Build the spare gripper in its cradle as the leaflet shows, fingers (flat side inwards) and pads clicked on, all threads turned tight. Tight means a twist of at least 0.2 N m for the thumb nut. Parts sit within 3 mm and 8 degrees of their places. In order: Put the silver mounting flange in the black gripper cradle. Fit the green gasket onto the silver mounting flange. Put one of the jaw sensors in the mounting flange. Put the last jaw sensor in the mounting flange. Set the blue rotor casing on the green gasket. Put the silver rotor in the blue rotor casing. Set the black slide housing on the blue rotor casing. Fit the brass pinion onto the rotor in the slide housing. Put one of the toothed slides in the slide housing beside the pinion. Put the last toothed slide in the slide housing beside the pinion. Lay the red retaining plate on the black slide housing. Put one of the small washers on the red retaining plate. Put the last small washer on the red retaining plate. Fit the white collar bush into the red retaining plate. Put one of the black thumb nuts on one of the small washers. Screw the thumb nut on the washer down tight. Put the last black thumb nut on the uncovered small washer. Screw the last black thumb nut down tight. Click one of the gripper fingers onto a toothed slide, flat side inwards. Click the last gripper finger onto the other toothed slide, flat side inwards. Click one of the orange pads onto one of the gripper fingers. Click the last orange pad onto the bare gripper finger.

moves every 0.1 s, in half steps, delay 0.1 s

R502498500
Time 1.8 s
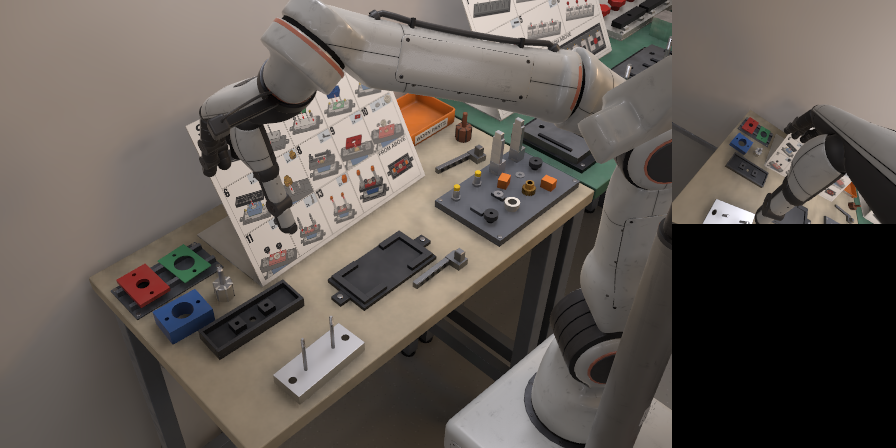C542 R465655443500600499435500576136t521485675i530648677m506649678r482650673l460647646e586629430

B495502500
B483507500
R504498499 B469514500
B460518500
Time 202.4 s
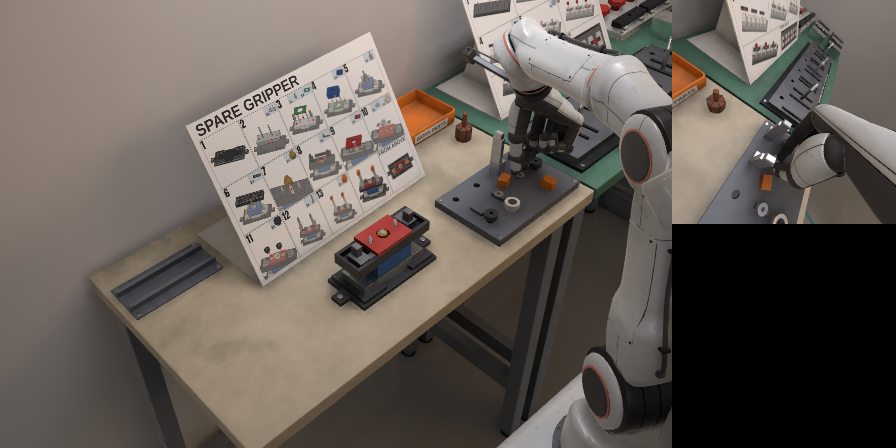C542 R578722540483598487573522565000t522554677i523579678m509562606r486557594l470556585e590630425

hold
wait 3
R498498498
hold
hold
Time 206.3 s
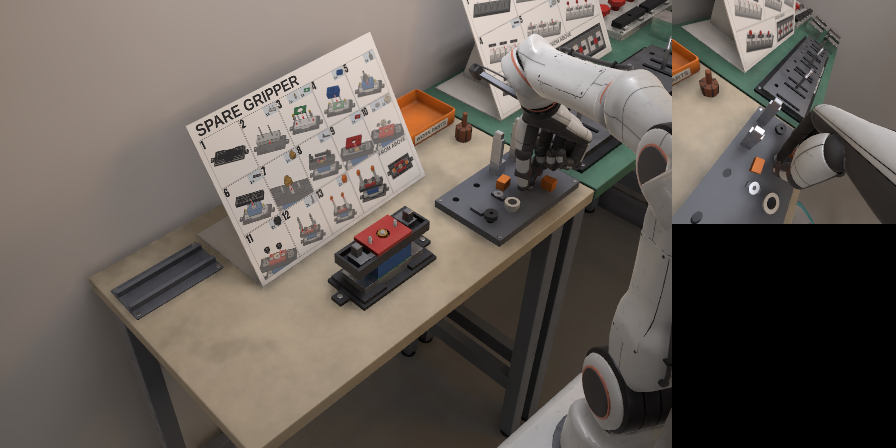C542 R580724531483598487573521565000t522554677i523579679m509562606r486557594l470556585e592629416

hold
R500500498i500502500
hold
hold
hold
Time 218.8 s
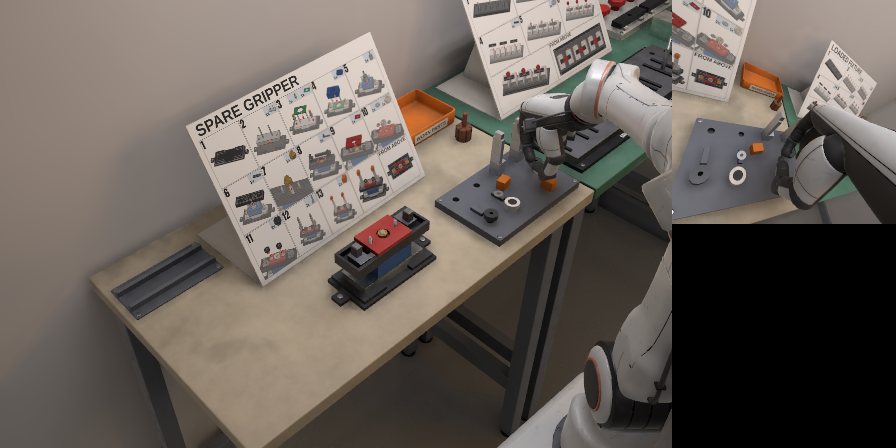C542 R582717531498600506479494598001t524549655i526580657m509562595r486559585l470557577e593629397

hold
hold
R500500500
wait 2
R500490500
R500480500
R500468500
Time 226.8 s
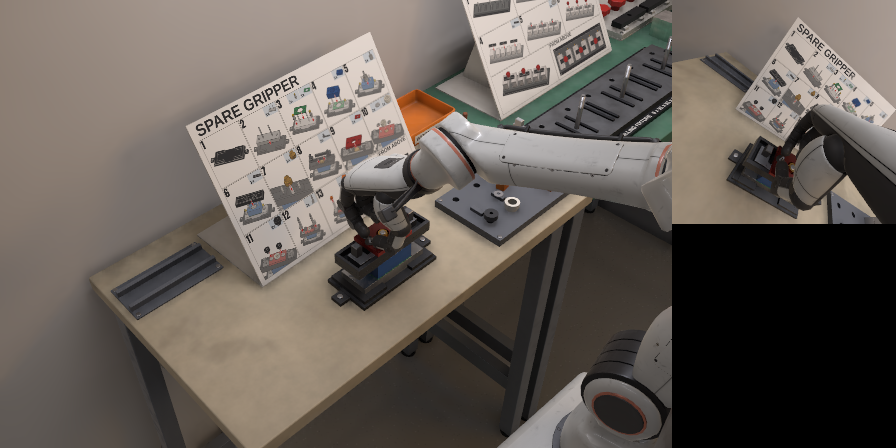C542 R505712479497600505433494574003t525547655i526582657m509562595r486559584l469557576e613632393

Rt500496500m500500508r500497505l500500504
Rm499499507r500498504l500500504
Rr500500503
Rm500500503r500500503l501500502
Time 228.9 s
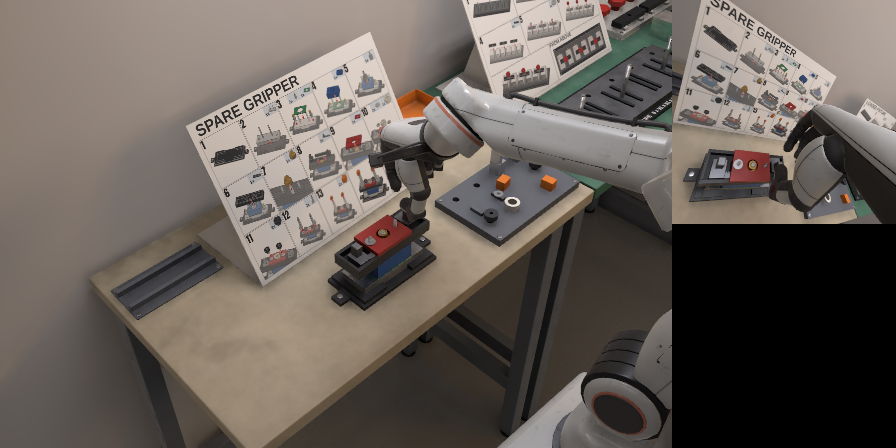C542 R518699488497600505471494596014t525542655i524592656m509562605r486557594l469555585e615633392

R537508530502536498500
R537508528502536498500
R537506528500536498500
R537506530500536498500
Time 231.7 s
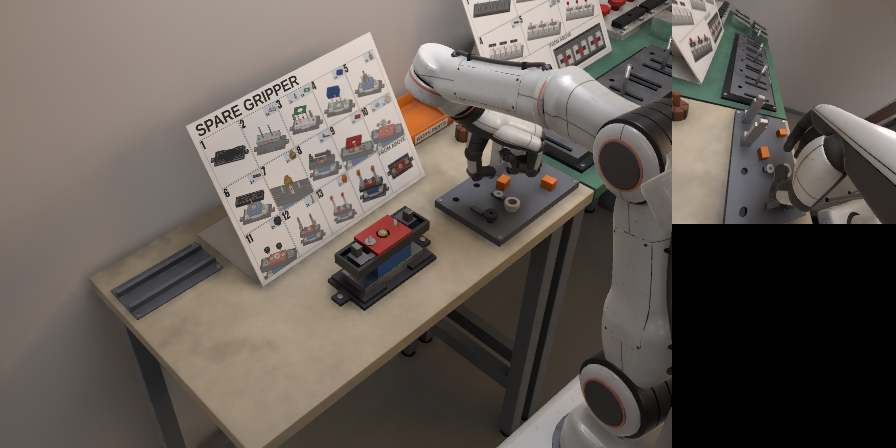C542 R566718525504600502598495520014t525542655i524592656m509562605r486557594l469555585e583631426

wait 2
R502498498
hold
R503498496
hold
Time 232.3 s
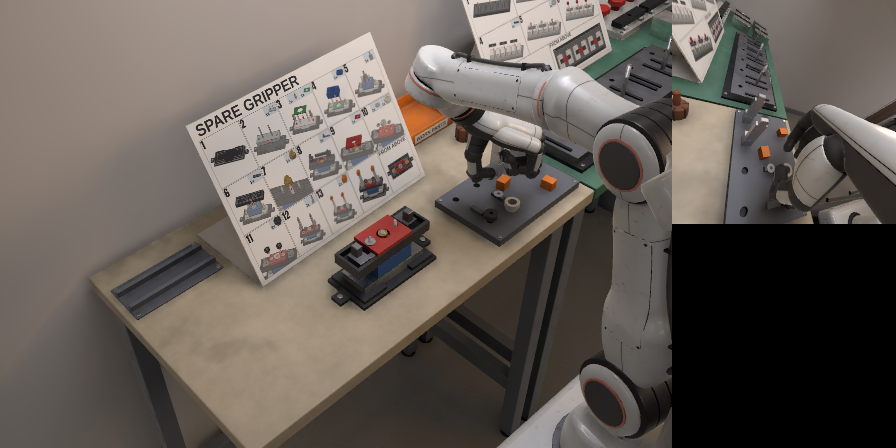C542 R566718525504600502598495520014t525542655i524592656m509562605r486557594l469555585e583631426

hold
hold
R500506500
R500512500
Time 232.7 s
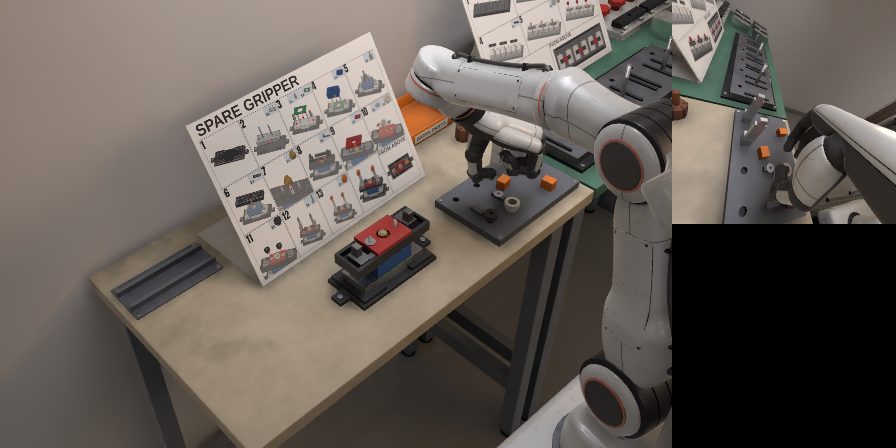C542 R566718524504600502598495520014t525542655i524592656m509562605r486557594l469555585e584631425

R498518498
R498522498
R500524500
R500524500498500500500
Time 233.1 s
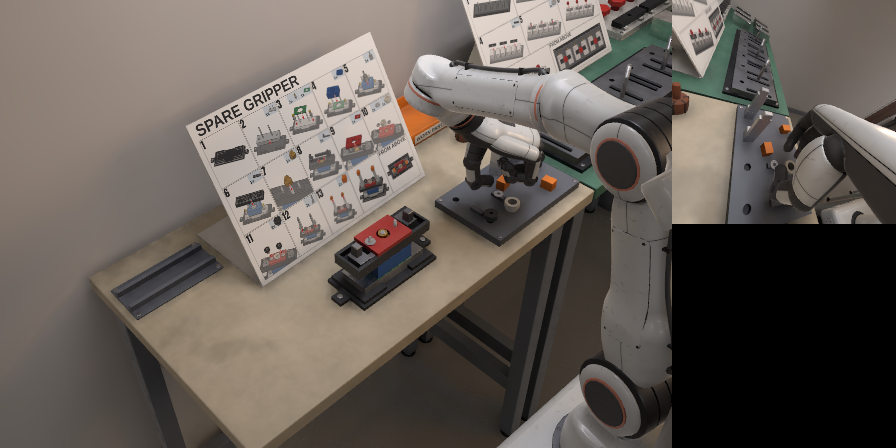C542 R566723524504600502598495520014t525542655i524592656m509562605r486557594l469555585e583631426

R500520500
R500518498
R500514498
R500512500
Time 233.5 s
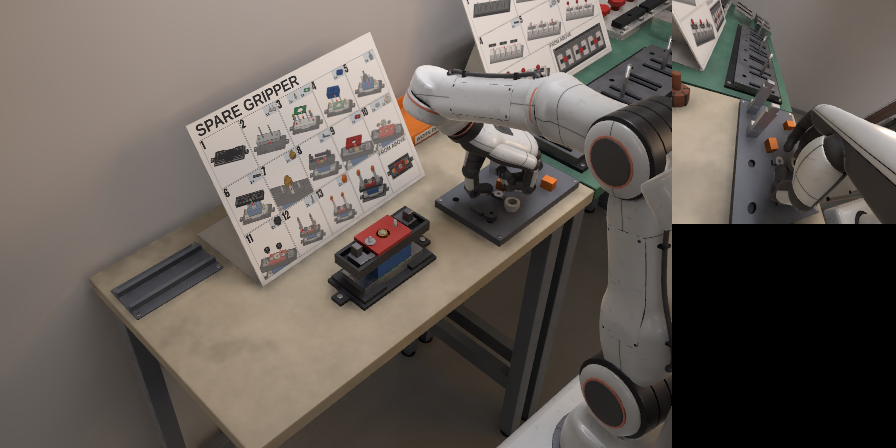C542 R566727524505600501598495520014t525542655i524592656m509562605r486557594l469555585e582632428

R500508500
R502504498
hold
hold
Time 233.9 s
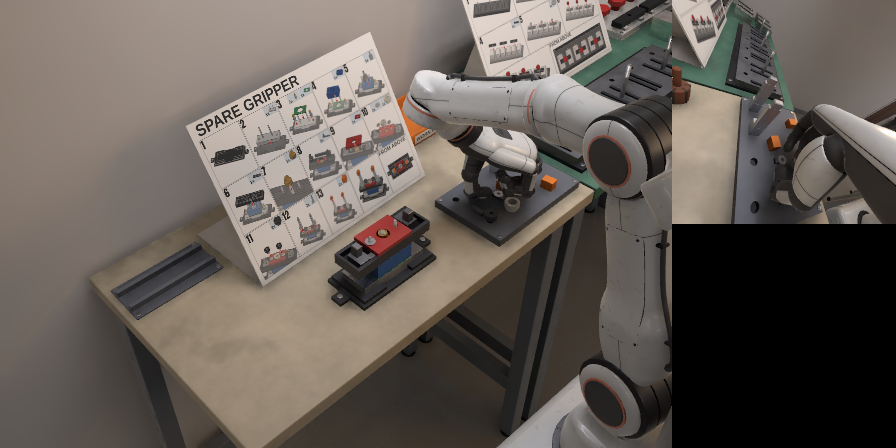C542 R566729524505600501598495520014t525542655i524592656m509562605r486557594l469555585e581632429

hold
Rt500505499i501495500
R500498498502500502500
Rt500504500
Rt500502500i500495500
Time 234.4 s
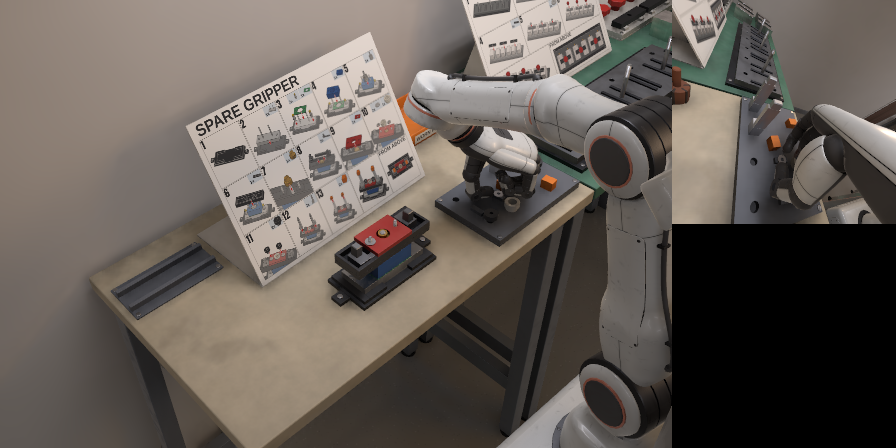C542 R566729524504600502598496520008t525546654i525588656m509562605r486557594l469555585e582632429

R502500500t500502500i500495500
Ri500495500
Rt500503500i501495500
Rt500503500i501495500
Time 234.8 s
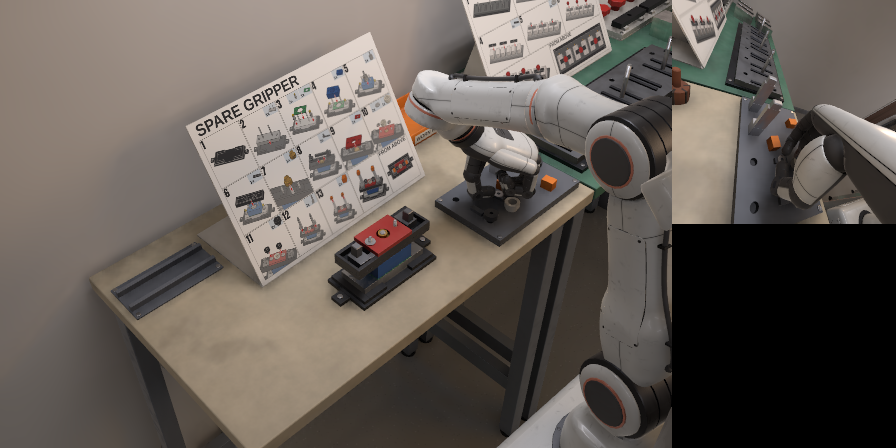C542 R566729524504600502598496520003t525548654i525583657m509562605r486557594l469555585e582632428

Rt500504500i501495500
Rt500500499i500499500
Rt500502499i500497498m500500498r500500498l501501498
Rt500502498m500499495r500500496l501501496
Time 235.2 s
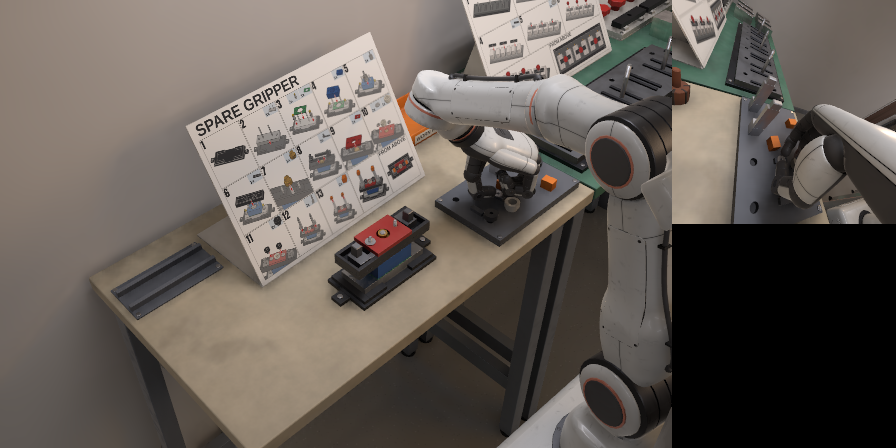C542 R566729524504600502598496520001t525549655i526580658m509562605r486557594l469555585e582632428

Rt500504499i500496498r500500496
Rm500500495r500500496l501501496
Rm500500495r500500496l500501497
Rr500500496l500501497
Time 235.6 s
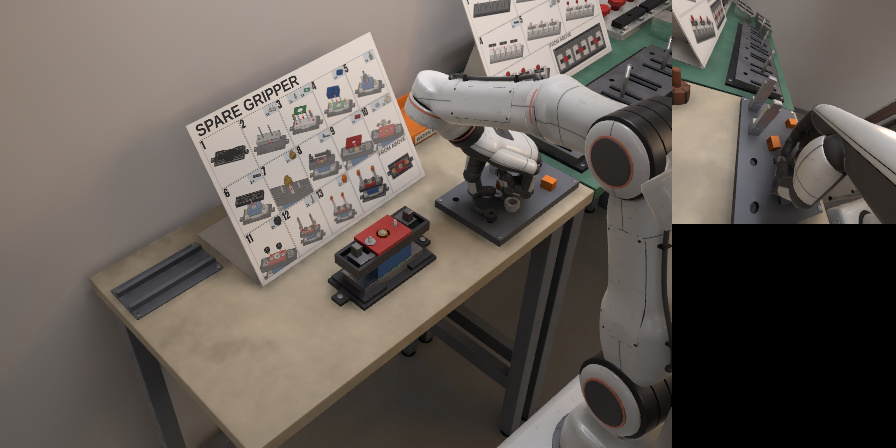C542 R566729524504600502598496520001t524549655i526580657m509562599r486557589l470557580e582632428

R500496500m500501496r500501497l500501497
R500492500
R502486498r499502498
R502478498
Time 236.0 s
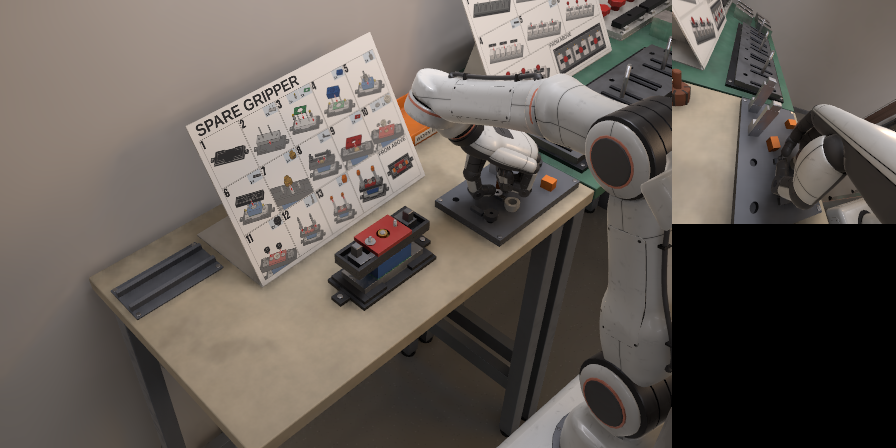C542 R566728524504600502598496520001t524549655i526580657m509563595r486558585l470558577e582632428

R500470498
R500462498
R500456500
R502456500
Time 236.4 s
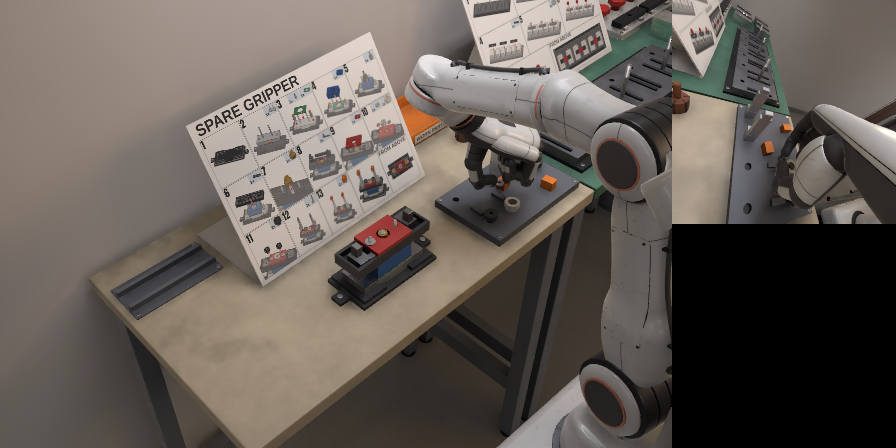C542 R566722524504600502598496520001t524549655i526580657m509563595r486559584l469558576e583631426

R502466498
R502482498
hold
R500500500
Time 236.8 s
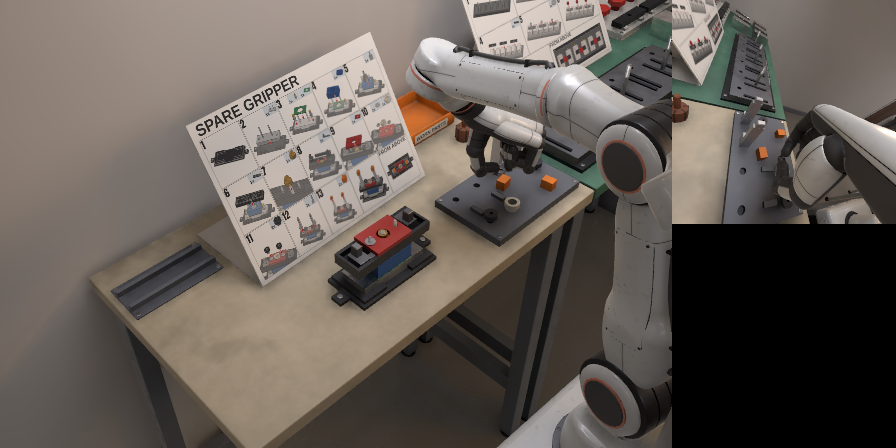C542 R566715524503600502598496520001t524549655i526580657m509563595r486559584l469558576e584631425

hold
hold
R498498498500496498500
R495496495500492498500
R491496492498488498500
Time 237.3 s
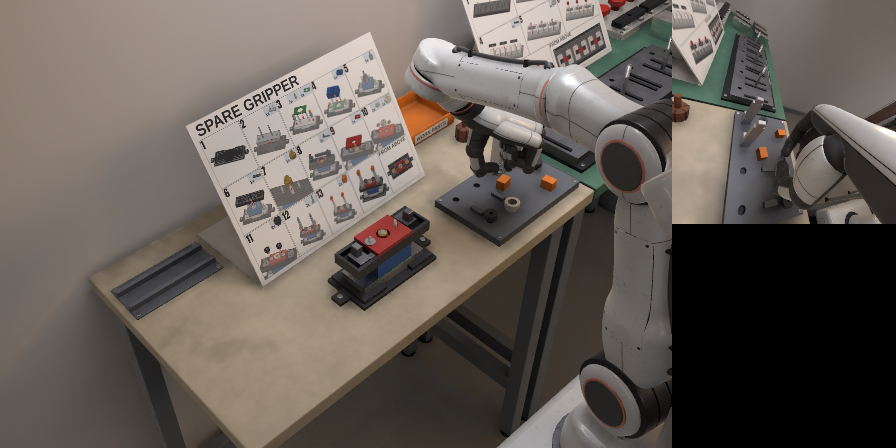C542 R566715524504600502598496521001t524549655i526580657m509563595r486559584l469558576e584631425

R488494489498486500500
R484492487498482500500
R482490486496478497500
R478490486496474497500
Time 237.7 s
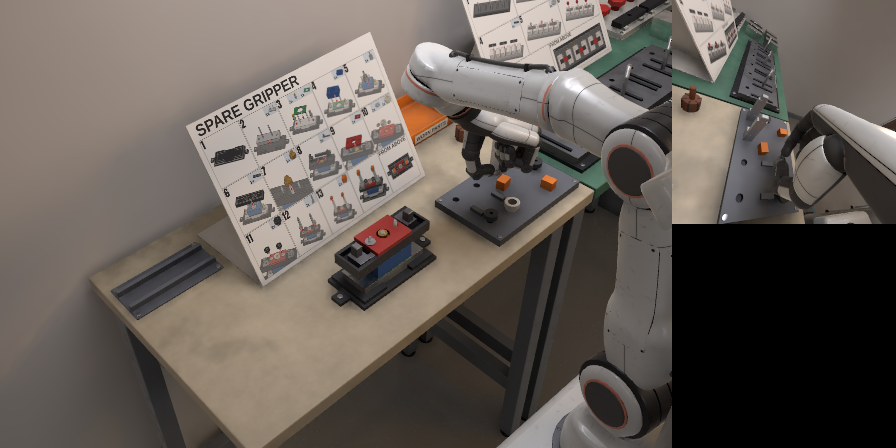C542 R563714522505600501595495532001t524549655i526580657m509563595r486559584l469558576e585630422

R475490481496472497500
R472488478496468497500
R470488478496464497500
R468488477495462497500
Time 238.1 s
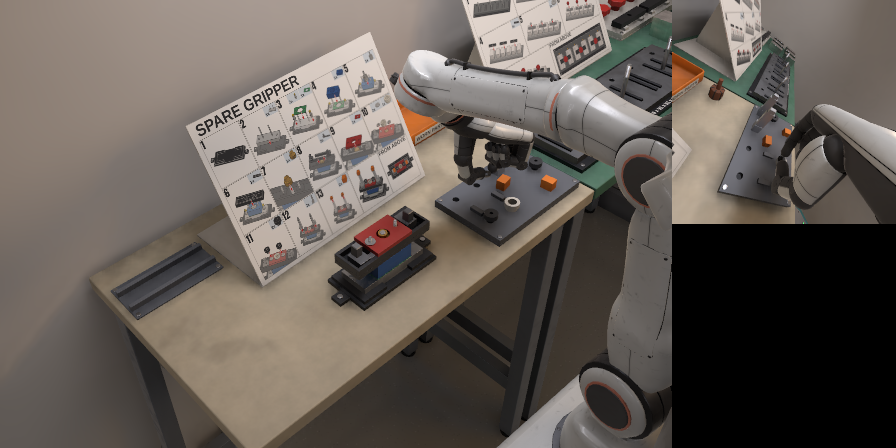C542 R558712518508600500585493552001t524549655i526580657m509563595r486559584l469558576e588629417

R470486478495464495500
R470486478496464497500
R470488478495464497500
R468486477495464497500
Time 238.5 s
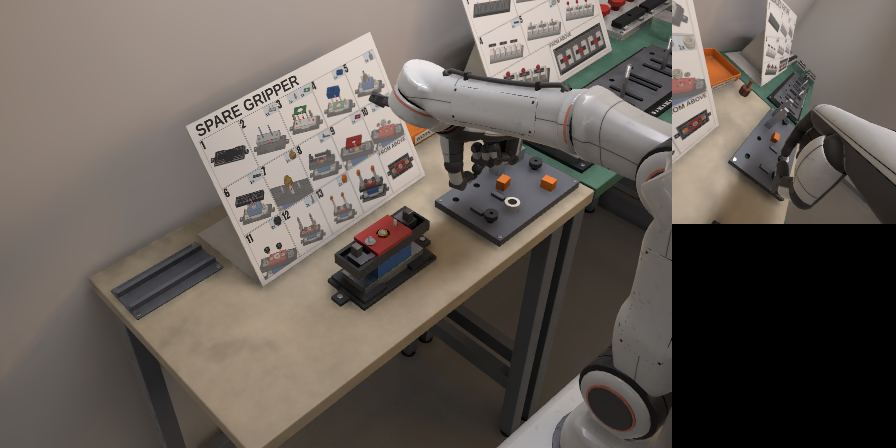C542 R551710513512599499567493574001t524549655i526580657m509563595r486559584l469558576e592629411

R468486477496464497500
R470488476496464497500
R468488475497462495500
R468488475497464495500
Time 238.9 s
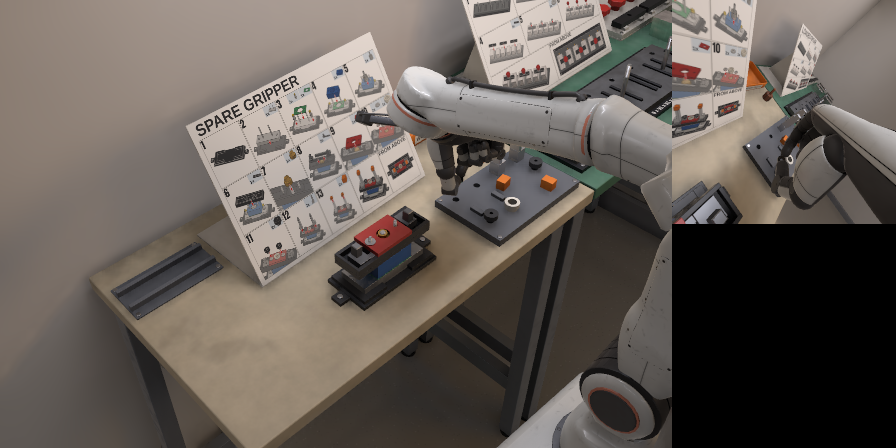C542 R545707509516599500547493588001t524549655i526580657m509563595r486559584l469558576e596629406

R470488476498464498500
R468488475499464496500
R470486476499464496500
R470486478499464496500
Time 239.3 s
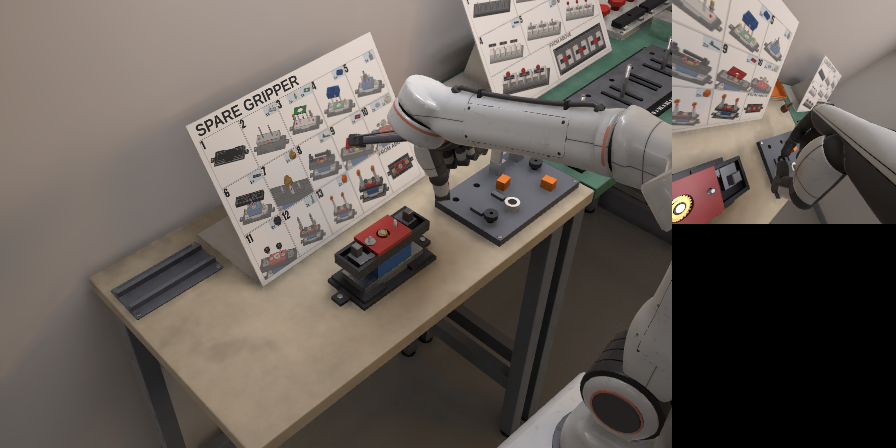C542 R537705503521598504517493598001t524549655i526580657m509563595r486559584l469558576e601629402

R470488476501464496500
R468488475501464496500
R470488476501464496500
R470488476501464496500
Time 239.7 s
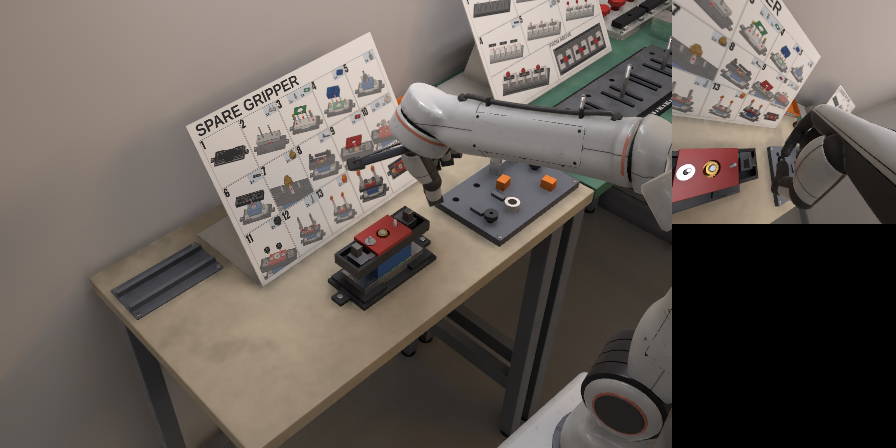C542 R531702499523597510492492599001t524549655i526580657m509563595r486559584l469558576e606630399

R470488476499464494500
R472488476499464496500
R474488478501466496500
R476490479501468496500
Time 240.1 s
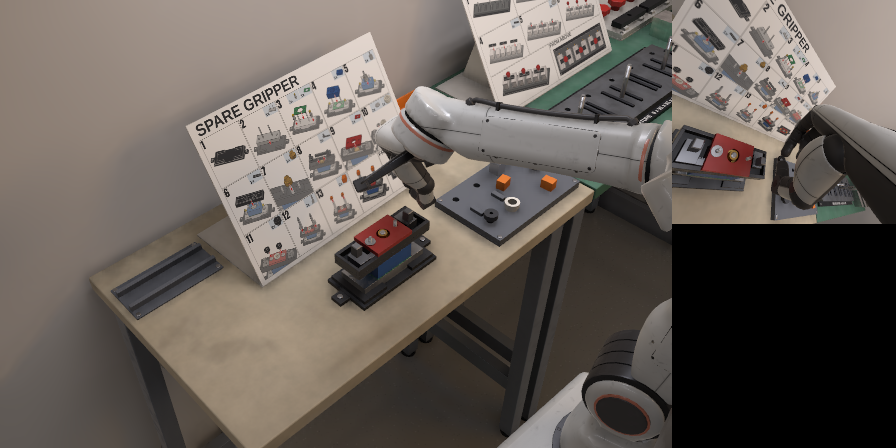C542 R523699494525595518461493592001t524549655i526580657m509563595r486559584l469558576e610631398

R476490479500470498500
R479494484500474498500
R482502486498478498500
R486520489498482498500
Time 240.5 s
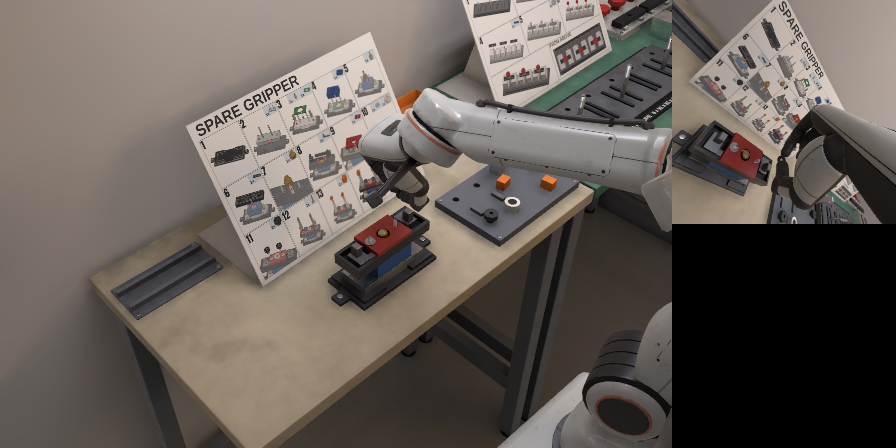C542 R518697490524594524443493582001t524549655i526580657m509563595r486559584l469558576e613632396

R490534490500486500500
R495538495500492500500
R498534498
R500528500
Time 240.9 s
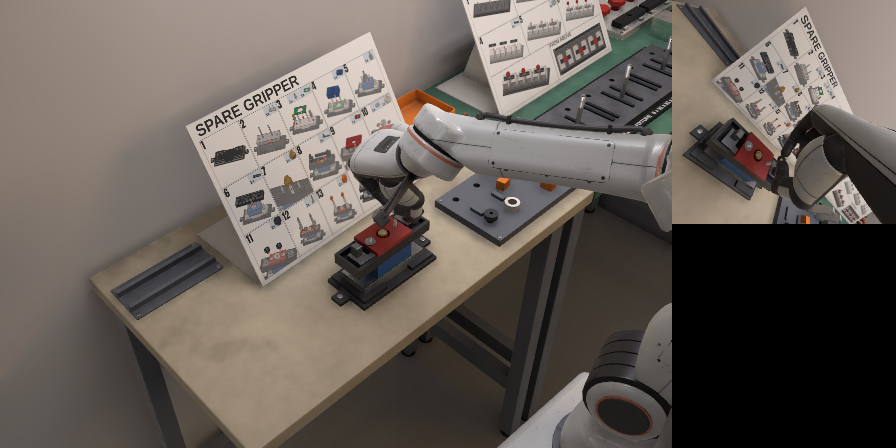C542 R515703488523593527433495574001t524549655i526580657m509563595r486559584l469558576e614632396

R502520500
R502510500
R502502500
hold
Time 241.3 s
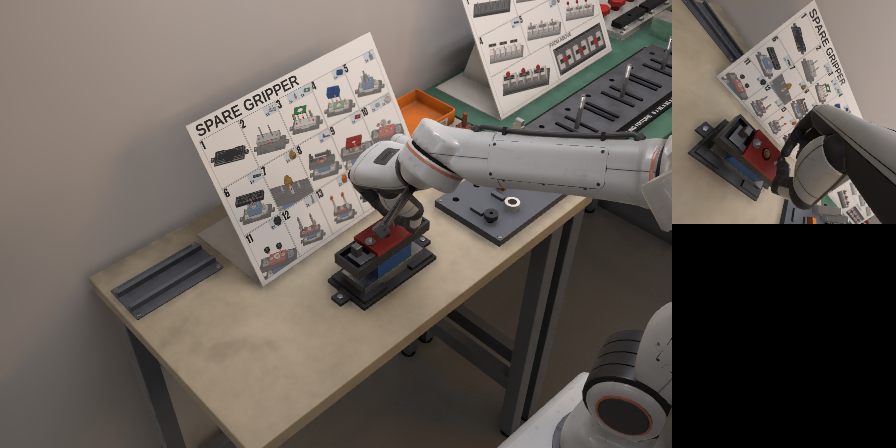C542 R515708488523594527433495574001t524549655i526580657m509563595r486559584l469558576e613632397

hold
hold
hold
R500500502
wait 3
R502500500
R504502501498498502500
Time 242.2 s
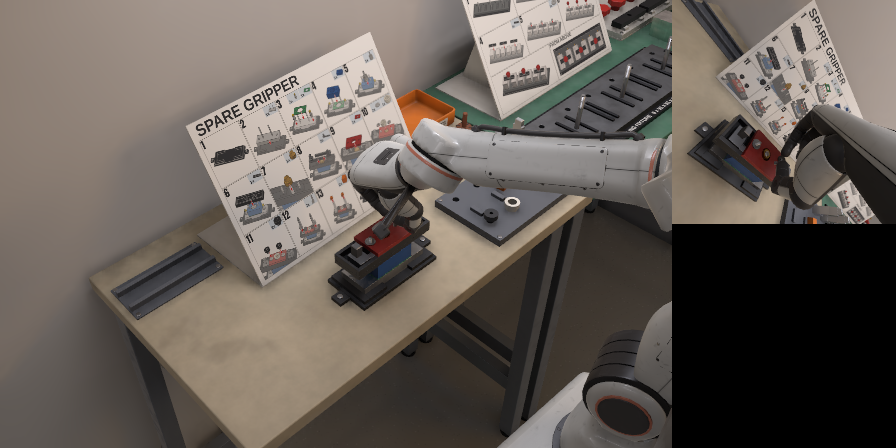C542 R515708488522594527433495574001t524549655i526580657m509563595r486559584l469558576e613632397

R504504501
R502504500
R502504500
R502504500
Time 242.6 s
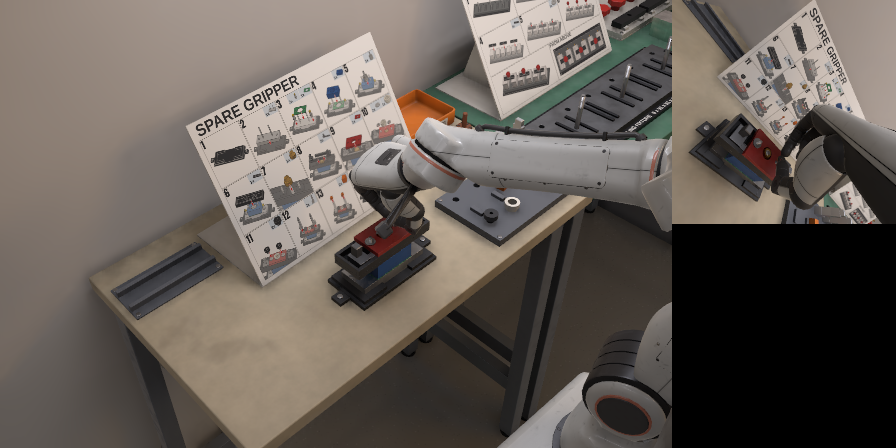C542 R515709488522594526432495573001t524549655i526580657m509563595r486559584l469558576e613632396

R502504500
R502504502
R504502503
R504500503
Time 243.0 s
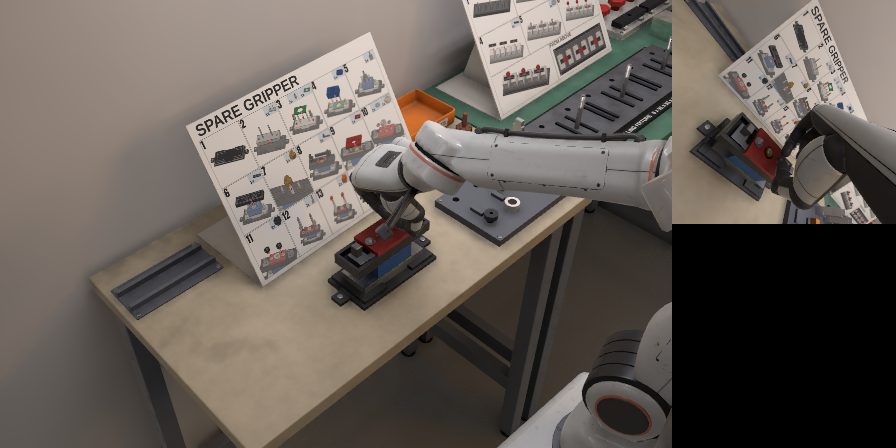C542 R515710488522594526432495573001t524549655i526580657m509563595r486559584l469558576e613632396

R504500503500500502500
R505500503497500504500
R505500503490500510500
R507502504480500518500
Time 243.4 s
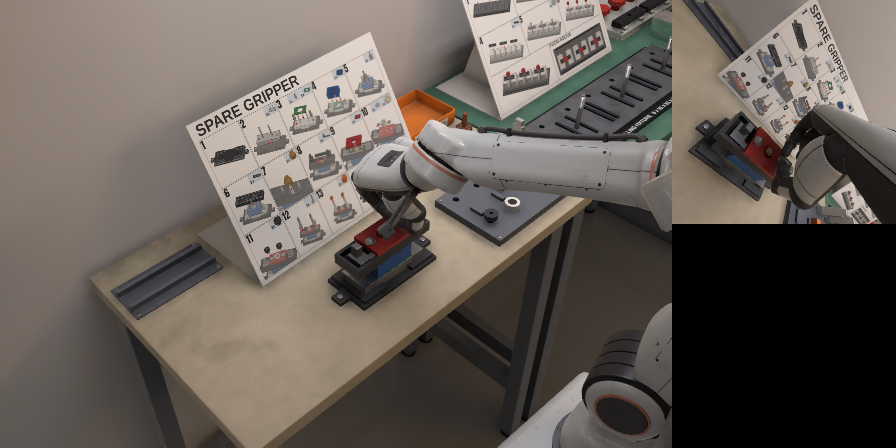C542 R516710489520595525432495573001t524549655i526580657m509563595r486559584l469558576e613632396

R507502505477500526500
R507502505476500530500
R505502505479500524500
R504502503487500516500
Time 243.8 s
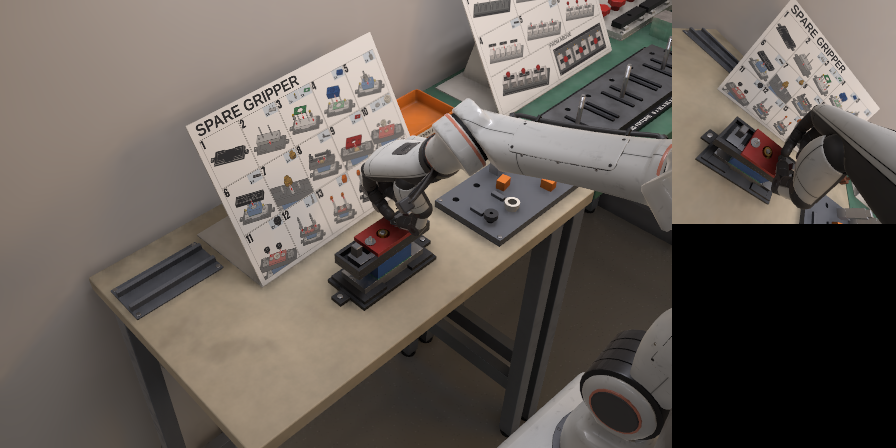C542 R516711489504599510432495574001t524549655i526580657m509563595r486559584l469558576e612632391

R502504502494502509500
R502506500497502504500
R502506500
hold
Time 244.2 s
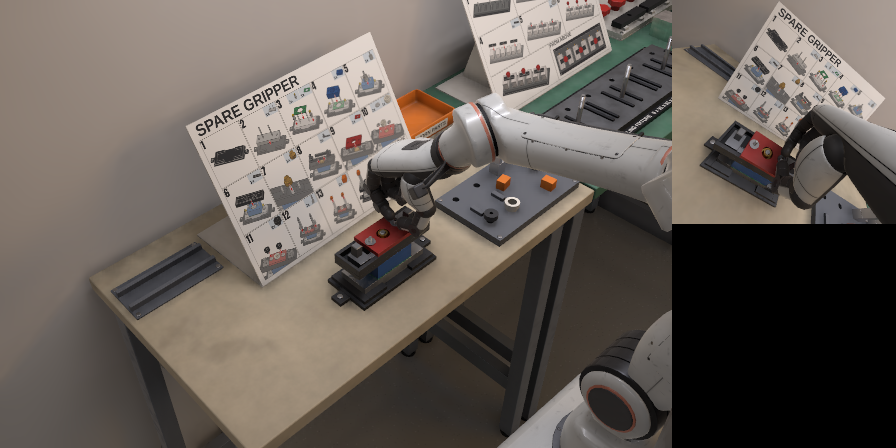C542 R515712489496600503433495574001t524549655i526580657m509563595r486559584l469558576e610632389

hold
hold
Rt500502499i500498499
Rt501500500i500499500
Rt500499500i500501500
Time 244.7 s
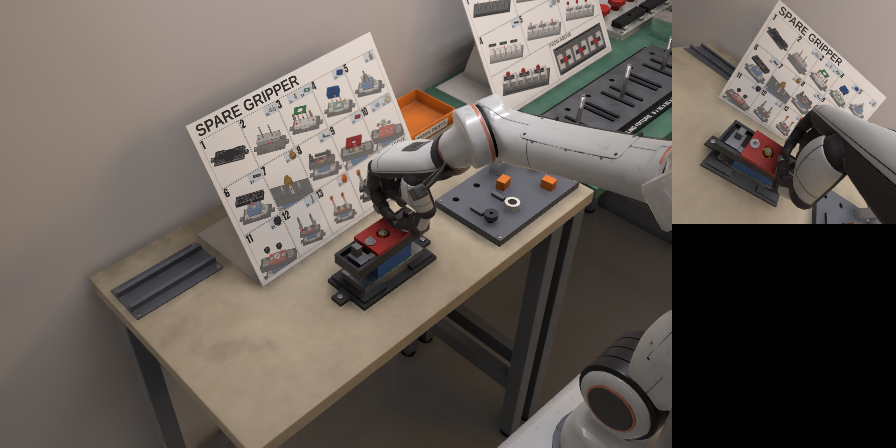C542 R516713489496600503433495574001t524549655i526580657m509563595r486559584l469558576e610632389

Rt500498500i500502500
Rt500497500i500503500
Rt500494500i499508500m500500503r500500503l500499502
Rt499489500i498513499m500499507r500499506l500498505
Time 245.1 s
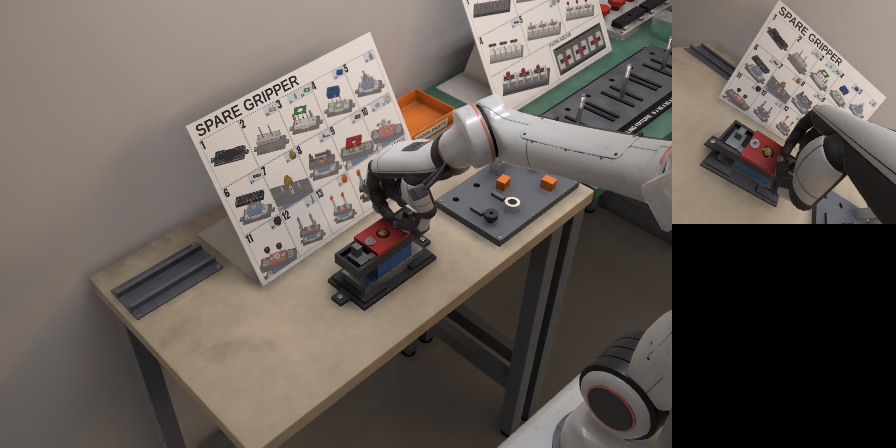C542 R516713489496600503433495574004t524547655i526582657m509563595r486559584l469558576e610632389

Rt499490501i498512499m499499507r500499507l500498505
Rt500495500m499500507r500498504l501499505
Rt500498500r500500503
Rm500500503r500500502l501500502
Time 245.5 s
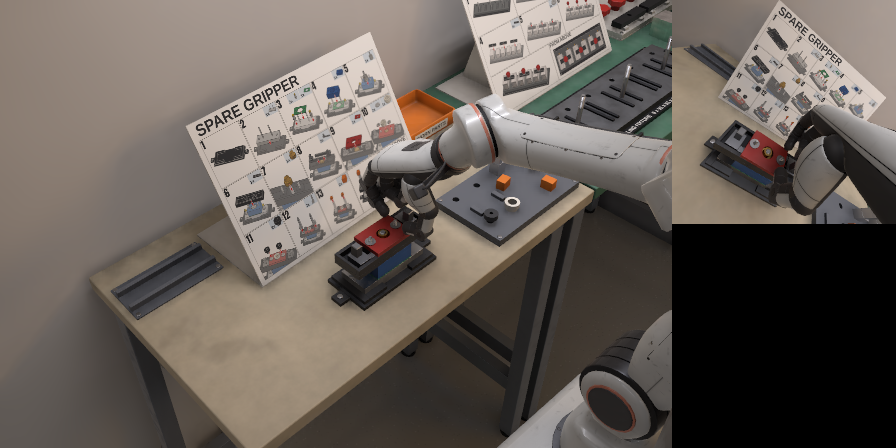C542 R516713489496600503433495574020t524537655i524596656m509562603r486557591l469556582e610632389

Rr500500502l501500502
Rt500501500
Rl500500501
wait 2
R502496500
R502488500
